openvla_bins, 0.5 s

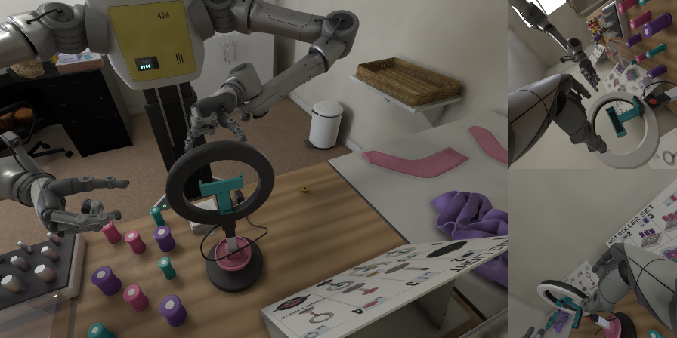R -237 50 429, 97 -11 20, 22 64 -73, 40, tips 12 12 134, 16 90 136, 7 47 80, -11 43 71. L -81 -54 526, 24 73 -63, 97 -16 19, 66, tips 9 6 134, 16 -107 135, 7 -47 80, -11 -43 71. Base. Camera 1405, -3 -75 -66

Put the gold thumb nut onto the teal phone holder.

163 137 141 128 124 124 98 128 128 128 128 128 128 128 128 128 128 128 128 172 140 191 152 113 124 102 131 114 128 128 142 128 128 128 128 128 128 128 128 128 128
